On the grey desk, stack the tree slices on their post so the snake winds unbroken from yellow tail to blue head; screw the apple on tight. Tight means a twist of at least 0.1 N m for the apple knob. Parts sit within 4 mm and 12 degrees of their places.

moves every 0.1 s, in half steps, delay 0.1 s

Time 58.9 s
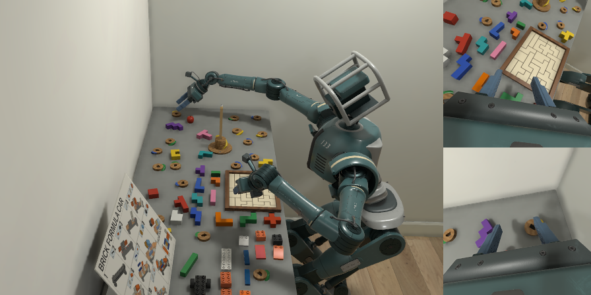C530 R454769808426567496494500600067e568735791 L528757621476571566594500533062e600744545

R487520540500526500500
R494514519502516500500
hold
R500502502500502500500
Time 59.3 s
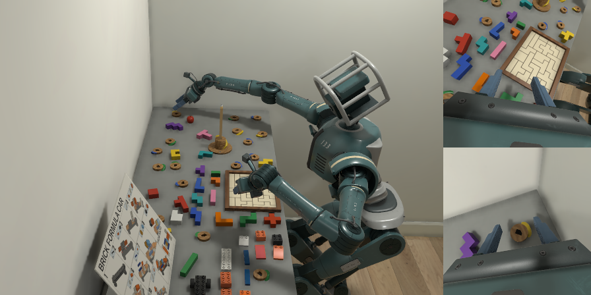C530 R451773816426567508510499599067e562737785 L528757621476571566594500533062e600744545

hold
hold
R500522500500494500500
R500544500500490500500
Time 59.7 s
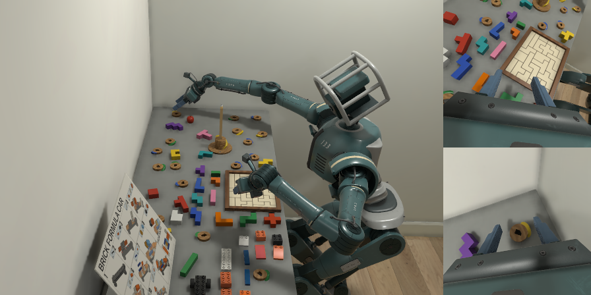C530 R451773816426567508510500599067e562737785 L528757621476571566594500533062e600744545

R500548500500492500500
R500536498
R500520500
R500512502
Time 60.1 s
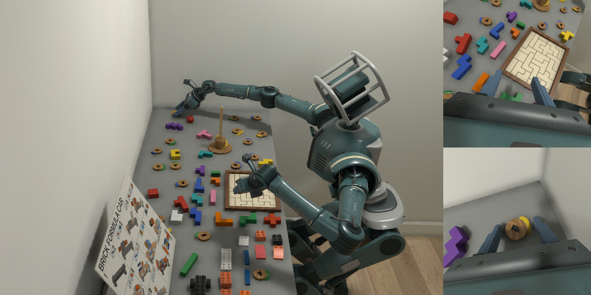C530 R451782816426567504505500600067e561742784 L528757621476571566594500533062e600744545

hold
hold
R500500498500500500480
hold
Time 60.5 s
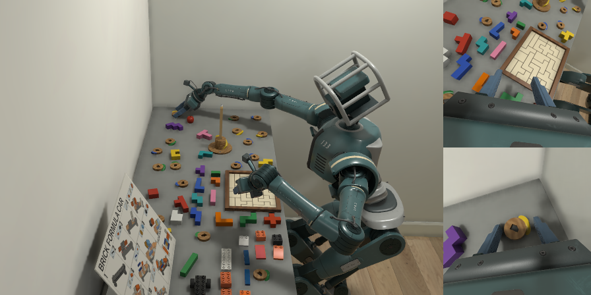C530 R451783816426567504506500600067e561743784 L528757621476571566594500533062e600744545

R500500500
hold
hold
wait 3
R503480495500496500490
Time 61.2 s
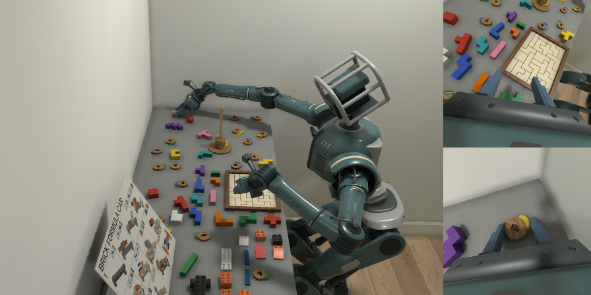C530 R451783816426567504506500600053e561743784 L528757621476571566594500533062e600744545

R507458485500490500500
R522438466500480500500e533458536
R536434443500472500500
R547438431498470500500
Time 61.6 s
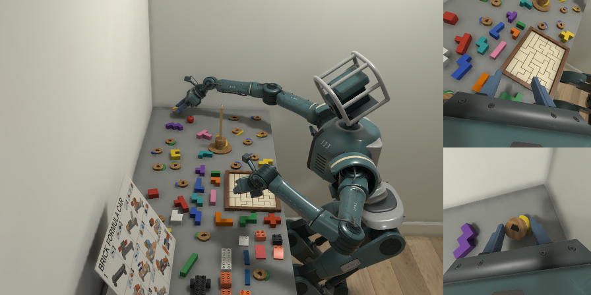C530 R453775812426567499498499600053e565738788 L528757621476571566594500533062e600744545

R550444425498468500500
R554448424500470500500
R559448423500472500500
R560450426500474498500
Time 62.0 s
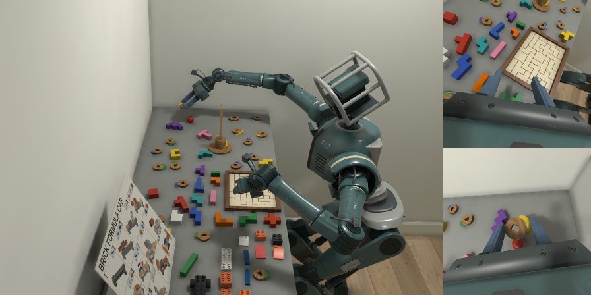C530 R464763796428567482476500597053e578731798 L528757621476571566594500533062e600744545

R560450426500476498500
R561450430498480500500
R563450432498484500500
R567450433498486500500
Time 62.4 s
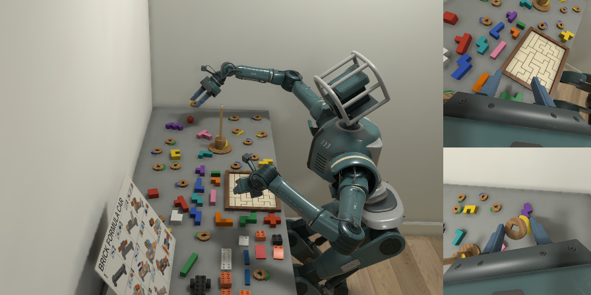C530 R477752781432568470459500591053e588729803 L528757621476571566594500533062e600744545

R567452433500488500500
R566454435500488500500e533488510
R568454436500490500500e529492509
R572454439e525496508
